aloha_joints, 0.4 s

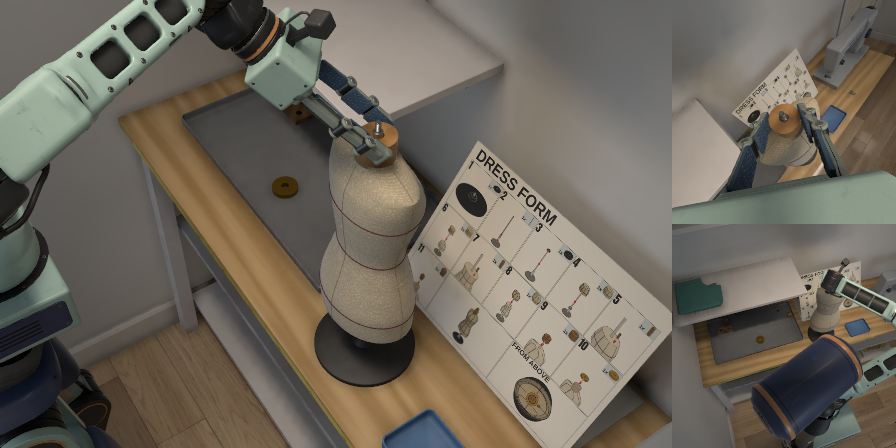R joints 98 51 114 122 89 -73 79, 493 -239 478, 56 -45 -69, -63 -78 0, 48. Torso joints 442. Base. Camera 22 -837 1168, 38 54 -75, 83 -56 1
[1.706, 0.894, 1.983, 2.136, 1.555, -1.276, 1.382, 0.35, 0.442, 0.000, 0.000, 0.000]

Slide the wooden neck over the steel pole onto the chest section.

[1.705, 0.894, 1.981, 2.138, 1.554, -1.276, 1.384, 0.49, 0.442, 0.000, 0.000, 0.000]
